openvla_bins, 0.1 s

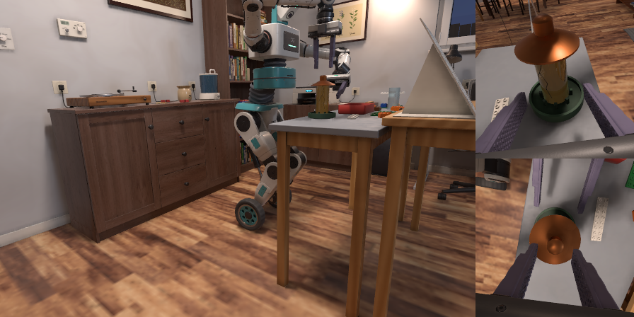R 370 -402 1186, 4 97 23, 83 10 -55, 52. L 416 -291 1275, -49 65 -58, -82 -11 56, 86. Base. Camera 872, -3 -97 -24

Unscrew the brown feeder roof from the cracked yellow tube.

128 135 130 128 135 130 88 123 132 121 128 128 128 165 128 128 128
